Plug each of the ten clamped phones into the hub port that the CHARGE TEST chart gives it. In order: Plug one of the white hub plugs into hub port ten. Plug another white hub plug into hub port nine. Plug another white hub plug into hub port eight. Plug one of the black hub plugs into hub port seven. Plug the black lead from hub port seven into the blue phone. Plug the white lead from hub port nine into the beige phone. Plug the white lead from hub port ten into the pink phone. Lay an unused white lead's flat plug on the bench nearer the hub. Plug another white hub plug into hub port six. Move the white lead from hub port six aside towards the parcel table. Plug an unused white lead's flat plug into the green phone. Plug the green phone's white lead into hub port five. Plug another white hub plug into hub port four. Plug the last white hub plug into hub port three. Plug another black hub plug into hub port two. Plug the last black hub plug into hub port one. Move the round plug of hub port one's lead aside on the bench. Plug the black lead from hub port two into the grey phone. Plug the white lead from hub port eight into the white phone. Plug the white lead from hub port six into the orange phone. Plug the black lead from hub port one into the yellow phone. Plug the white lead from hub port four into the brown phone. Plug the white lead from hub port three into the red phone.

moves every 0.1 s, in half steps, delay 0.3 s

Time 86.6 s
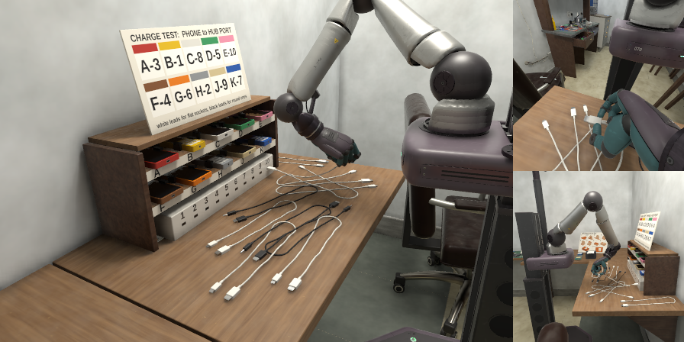C521 R554597506520587546591500460004t518533607i518559608m507545563r490543556l478541551e564487518

R428526530500410500500t501511494i502489493e467512481
R425526534501412502500
R423528538501412502500i502489494
R419528540501412502500
R414528542500414500500
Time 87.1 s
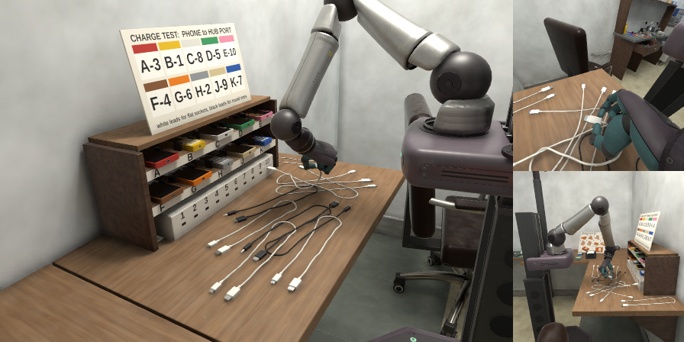C521 R534603512484587547595500533004t519533607i519559608m507545563r490543556l478541551e554490512

R410528547500420500500
R415528549500440500500
R425524546501462502500e499522514
R447514533
R470506523
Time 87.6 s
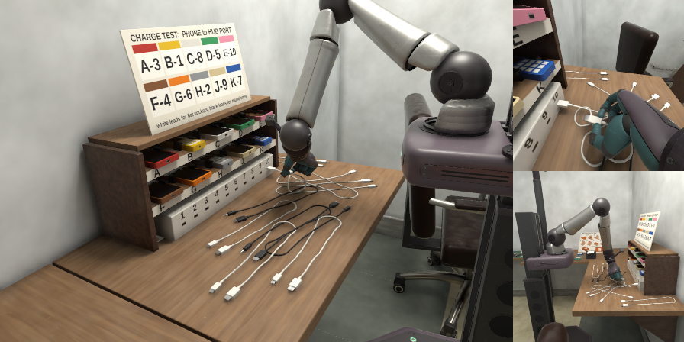C521 R516610519461587531562500579004t519533607i518559608m507545563r490543556l478541551e553492511

R486500512
R495498507t500508496i502492496
R497498504t499505497i501494497
hold
hold
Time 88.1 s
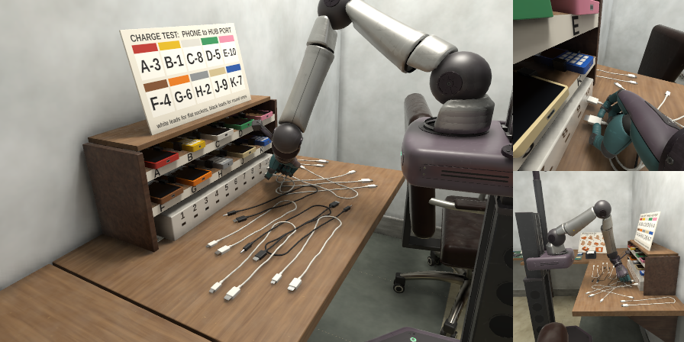C521 R506612525457587526552500585004t519533607i518559608m507545563r490543556l478541551e552494513

hold
hold
hold
R504500498
hold
hold
